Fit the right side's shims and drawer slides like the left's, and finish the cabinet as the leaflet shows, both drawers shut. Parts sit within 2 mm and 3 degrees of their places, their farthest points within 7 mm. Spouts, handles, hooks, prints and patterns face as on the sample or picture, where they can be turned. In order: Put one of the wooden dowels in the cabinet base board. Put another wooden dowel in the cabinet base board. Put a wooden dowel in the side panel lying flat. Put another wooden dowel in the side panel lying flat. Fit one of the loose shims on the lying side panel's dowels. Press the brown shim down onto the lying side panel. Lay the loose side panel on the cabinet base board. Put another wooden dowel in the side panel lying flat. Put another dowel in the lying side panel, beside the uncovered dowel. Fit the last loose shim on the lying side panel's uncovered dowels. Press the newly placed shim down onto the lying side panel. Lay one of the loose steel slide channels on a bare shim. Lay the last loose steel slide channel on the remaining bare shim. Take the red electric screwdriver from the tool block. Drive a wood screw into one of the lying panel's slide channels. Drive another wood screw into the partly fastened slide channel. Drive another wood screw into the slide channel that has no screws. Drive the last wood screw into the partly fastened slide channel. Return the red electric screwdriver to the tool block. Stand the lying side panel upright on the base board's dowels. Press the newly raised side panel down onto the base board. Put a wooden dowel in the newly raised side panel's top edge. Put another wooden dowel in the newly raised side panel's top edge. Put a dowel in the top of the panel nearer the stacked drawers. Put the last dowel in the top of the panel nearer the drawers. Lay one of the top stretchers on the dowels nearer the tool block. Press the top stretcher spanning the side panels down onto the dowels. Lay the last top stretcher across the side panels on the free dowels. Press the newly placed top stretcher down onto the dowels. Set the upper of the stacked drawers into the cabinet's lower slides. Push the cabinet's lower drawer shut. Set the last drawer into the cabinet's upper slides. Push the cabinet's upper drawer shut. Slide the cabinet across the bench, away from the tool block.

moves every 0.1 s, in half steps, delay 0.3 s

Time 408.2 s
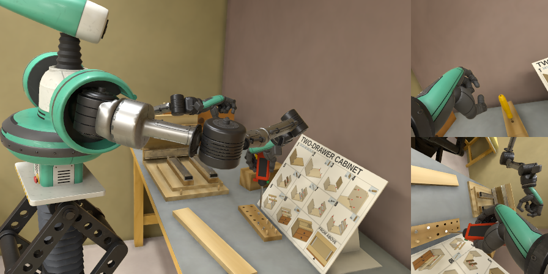C516 R550608543519592535412500548035t506517624i522565624m505569624r489572621l472566609e510560456 L532584605570568523446571454010t517471606i518435608m507456574r490460566l479461560e412596614

L537586453508496504500e529518448
L524598469508498504500e513520458
L511606484506498505500e502522469
L504608492505498504500e497522472
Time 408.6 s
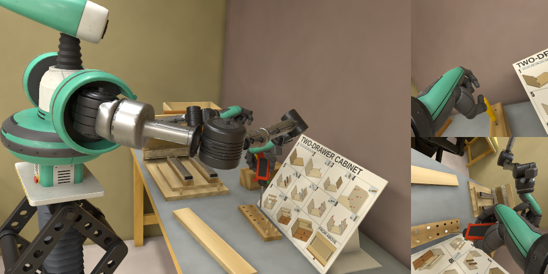C516 R550608543519592535412500548035t506517624i522565624m505569624r489572621l472566609e510560456 L545594591566569529445572457010t517471606i518435608m507456574r490460566l479461560e423598602

L499610498505496504500e497522472
L500608497505496504500e500518470
L499608498505498504500e505514466
L500604497505498504500e508510464
